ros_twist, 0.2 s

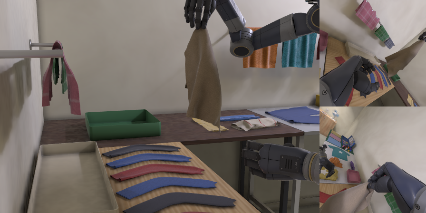R 562 -118 504, 31 35 -88, 45 76 46, 0, tips 14 39 126, 22 50 126, 5 50 127, -13 47 122, -27 49 109. L 500 128 214, -17 -98 -12, -98 17 -5, 36, tips 15 -22 124, 21 -72 125, 4 -72 125, -13 -73 122, -27 -75 110. Base. Camera 942 850 468, -25 -95 -19, -97 26 0

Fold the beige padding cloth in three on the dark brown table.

right_twist: {linear: {x: 0.000, y: 0.024, z: 0.132}, angular: {x: 0.04, y: 0.00, z: 0.06}}
right_gripper: {position: 0.000}
right_thumb: {thumb_x: 0.000, thumb_y: 0.000, thumb_z: 0.000}
right_index: {index_x: 0.000, index_y: 0.000, index_z: 0.000}
right_middle: {middle_x: 0.000, middle_y: 0.000, middle_z: 0.000}
right_ring: {ring_x: 0.000, ring_y: 0.000, ring_z: 0.000}
right_little: {little_x: 0.000, little_y: 0.000, little_z: 0.000}
left_twist: {linear: {x: 0.001, y: -0.045, z: 0.023}, angular: {x: -0.52, y: 0.14, z: -0.11}}
left_gripper: {position: 0.036}
left_thumb: {thumb_x: 0.000, thumb_y: 0.000, thumb_z: 0.000}
left_index: {index_x: 0.000, index_y: 0.000, index_z: 0.000}
left_middle: {middle_x: 0.000, middle_y: 0.000, middle_z: 0.000}
left_ring: {ring_x: 0.000, ring_y: 0.000, ring_z: 0.000}
left_little: {little_x: 0.000, little_y: 0.000, little_z: 0.000}
cmd_vel: {linear: {x: 0.000, y: 0.000}, angular: {z: 0.00}}
